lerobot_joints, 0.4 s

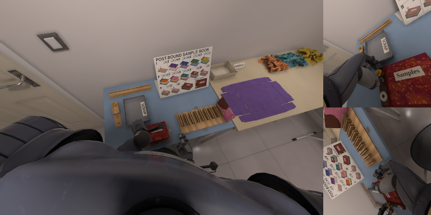R joints 6 41 -97 121 122 74 63, 263 -62 125, 82 58 3, 26 -33 -91, 16, tips 15 32 125, 24 62 125, 7 63 126, -9 40 66, -21 39 59. L joints -28 16 -36 129 -41 -89 78, 264 172 76, 0 0 -100, -75 -66 0, 34, tips 15 -22 124, 24 -71 125, 6 -71 126, -10 -40 66, -21 -39 59. Torso joints 844. Base. Head 13 63. Camera 111 15 735, 44 10 -89, 23 -97 0
{"right_j1.pos": 6.2, "right_j2.pos": 41.5, "right_j3.pos": -97.1, "right_j4.pos": 121.4, "right_j5.pos": 121.8, "right_j6.pos": 73.5, "right_j7.pos": 63.0, "right_grip.pos": 16, "right_thumb_x.pos": 15.1, "right_thumb_y.pos": 31.7, "right_thumb_z.pos": 124.8, "right_index_x.pos": 23.9, "right_index_y.pos": 62.2, "right_index_z.pos": 125.1, "right_middle_x.pos": 6.6, "right_middle_y.pos": 62.7, "right_middle_z.pos": 125.6, "right_ring_x.pos": -9.4, "right_ring_y.pos": 40.2, "right_ring_z.pos": 65.8, "right_little_x.pos": -21.5, "right_little_y.pos": 39.2, "right_little_z.pos": 59.2, "left_j1.pos": -28.3, "left_j2.pos": 16.2, "left_j3.pos": -35.6, "left_j4.pos": 128.7, "left_j5.pos": -40.6, "left_j6.pos": -89.1, "left_j7.pos": 77.7, "left_grip.pos": 36, "left_thumb_x.pos": 15.1, "left_thumb_y.pos": -22.1, "left_thumb_z.pos": 124.3, "left_index_x.pos": 24.2, "left_index_y.pos": -71.2, "left_index_z.pos": 125.4, "left_middle_x.pos": 6.0, "left_middle_y.pos": -71.3, "left_middle_z.pos": 125.6, "left_ring_x.pos": -9.9, "left_ring_y.pos": -40.2, "left_ring_z.pos": 65.9, "left_little_x.pos": -20.9, "left_little_y.pos": -39.3, "left_little_z.pos": 59.4, "t1.pos": 844.2, "forward.pos": 0.0, "left.pos": 0.0, "turn_left.pos": 0.0, "pan.pos": 13.4, "tilt.pos": 63.0}

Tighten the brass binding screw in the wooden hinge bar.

{"right_j1.pos": 6.2, "right_j2.pos": 41.4, "right_j3.pos": -97.1, "right_j4.pos": 121.4, "right_j5.pos": 121.8, "right_j6.pos": 73.6, "right_j7.pos": 63.0, "right_grip.pos": 16, "right_thumb_x.pos": 15.0, "right_thumb_y.pos": 31.7, "right_thumb_z.pos": 124.8, "right_index_x.pos": 23.9, "right_index_y.pos": 61.8, "right_index_z.pos": 125.1, "right_middle_x.pos": 6.3, "right_middle_y.pos": 62.5, "right_middle_z.pos": 125.4, "right_ring_x.pos": -9.5, "right_ring_y.pos": 40.2, "right_ring_z.pos": 65.8, "right_little_x.pos": -21.3, "right_little_y.pos": 39.1, "right_little_z.pos": 58.9, "left_j1.pos": -28.3, "left_j2.pos": 16.1, "left_j3.pos": -35.7, "left_j4.pos": 128.7, "left_j5.pos": -40.6, "left_j6.pos": -89.1, "left_j7.pos": 77.7, "left_grip.pos": 17, "left_thumb_x.pos": 15.1, "left_thumb_y.pos": -33.2, "left_thumb_z.pos": 124.3, "left_index_x.pos": 24.2, "left_index_y.pos": -63.0, "left_index_z.pos": 125.4, "left_middle_x.pos": 6.0, "left_middle_y.pos": -65.3, "left_middle_z.pos": 125.6, "left_ring_x.pos": -9.9, "left_ring_y.pos": -40.2, "left_ring_z.pos": 66.0, "left_little_x.pos": -21.4, "left_little_y.pos": -39.2, "left_little_z.pos": 58.7, "t1.pos": 844.2, "forward.pos": 0.1, "left.pos": 0.0, "turn_left.pos": 0.0, "pan.pos": 13.4, "tilt.pos": 63.0}
